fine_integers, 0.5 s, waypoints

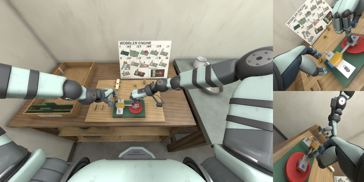R 408 18 118, -2 31 -95, -1 95 31, 0, tips 18 37 68, 14 40 105, 5 37 62, -9 34 56. L 419 141 123, -3 -15 -99, -98 18 0, 43, tips 13 -11 105, 20 -67 106, 5 -68 105, -8 -34 55. Base. Head 0 53. Camera 129 0 596, 60 0 -80, 0 -100 0
40827,1819,11760,123,-30878,-4942,0,1803,3738,6754,1439,4041,10464,493,3654,6228,-864,3383,5560,41939,14111,12300,19340,-23110,1486,4349,1276,-1141,10490,2010,-6743,10586,495,-6757,10547,-840,-3352,5518,0,0,0,-12,9193

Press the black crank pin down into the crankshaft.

40867,1827,10656,106,-30878,-4951,0,1760,3713,6728,1419,4006,10451,528,3626,6267,-862,3384,5548,41944,14110,12295,19342,-23111,1475,4376,1286,-1115,10490,2013,-6735,10589,491,-6764,10543,-841,-3334,5527,-2,3,-2,-15,9193
